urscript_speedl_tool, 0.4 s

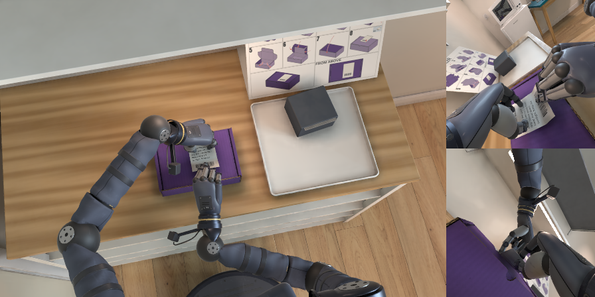R -41 1221 360, 10 47 87, -19 -85 49, 0, tips 16 41 124, 17 51 125, 6 45 63, -10 43 56, -22 42 51. L -54 1230 419, 0 100 1, -96 0 -29, 16, tips 11 -26 124, 15 -70 125, 6 -44 74, -10 -40 66, -21 -39 60. Base. Camera 2115, 1 95 32, 100 -1 0

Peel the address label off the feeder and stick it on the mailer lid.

speedl(in_tool([0.000, 0.000, 0.000, 0.00, 0.00, 0.00]), a=5) # right
rq_move(255) # right
set_thumb([0.000, 0.000, 0.000]) # right
set_index([0.000, 0.000, 0.000]) # right
set_middle([0.000, 0.000, 0.000]) # right
set_ring([0.000, 0.000, 0.000]) # right
set_little([0.000, 0.000, 0.000]) # right
speedl(in_tool([0.000, 0.000, 0.000, 0.00, 0.00, 0.00]), a=5) # left
rq_move(240) # left
set_thumb([-0.001, -0.003, 0.000]) # left
set_index([0.000, 0.003, -0.001]) # left
set_middle([0.000, 0.000, -0.011]) # left
set_ring([0.000, 0.000, -0.012]) # left
set_little([0.002, -0.003, -0.013]) # left
set_base([0.000, 0.000, 0.000])
